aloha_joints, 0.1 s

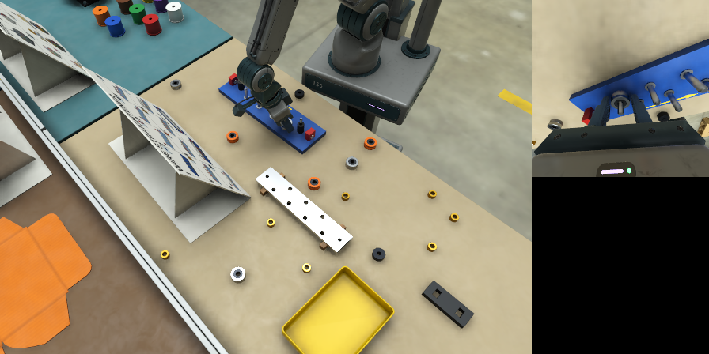R joints 17 25 4 123 7 51 15, 394 -54 35, -29 20 -94, -55 -83 -1, 39. Torso joints 504. Base. Camera 1035 323 883, -45 -32 -83, -53 85 -4
[0.304, 0.441, 0.071, 2.151, 0.126, 0.893, 0.255, 0.36, 0.504, 0.000, 0.000, 0.000]

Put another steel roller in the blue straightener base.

[0.304, 0.403, 0.071, 2.145, 0.126, 0.936, 0.259, 0.36, 0.504, 0.000, 0.000, 0.000]
